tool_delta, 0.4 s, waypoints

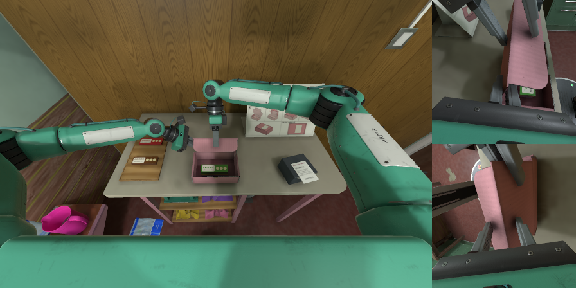R 0 469 406, 2 90 -43, -1 43 90, 44. L -76 512 420, 76 64 10, -1 17 -99, 7. Base. Head 0 50. Camera 1507, 0 77 64, 100 0 0

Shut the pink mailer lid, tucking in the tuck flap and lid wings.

R499501503500501500499 L491496494502501505537 B500500500
